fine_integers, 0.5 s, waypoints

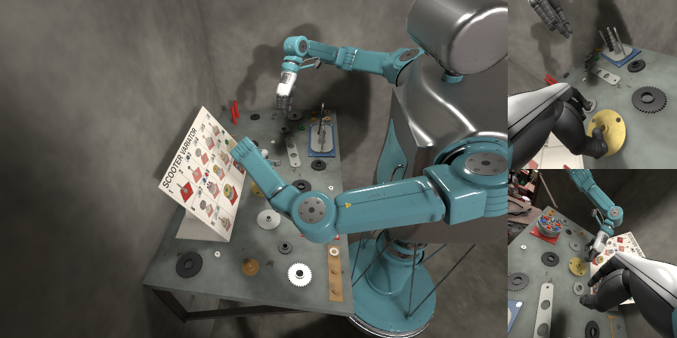R 459 -241 223, 0 0 -100, 42 91 0, 10, tips 15 29 125, 15 65 126, 6 43 74. L 519 -27 95, -10 0 -99, -7 100 0, 25, tips 16 -20 106, 16 -75 107, 7 -44 74. Base. Camera 373 621 757, 20 -70 -69, -98 -17 -12
45878,-24081,22330,6759,30677,28,983,1505,2916,12470,1494,6477,12589,614,4320,7406,51947,-2723,9539,999,-30399,-10,2481,1609,-1954,10625,1631,-7500,10714,655,-4369,7377,0,0,0

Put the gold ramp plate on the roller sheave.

45874,-24061,22332,6757,30682,48,996,1520,2983,12475,1475,6375,12583,605,4330,7393,53408,-4346,5058,96,-30050,-28,2158,1602,-2198,10613,1649,-7114,10704,653,-4367,7387,-25,-11,2
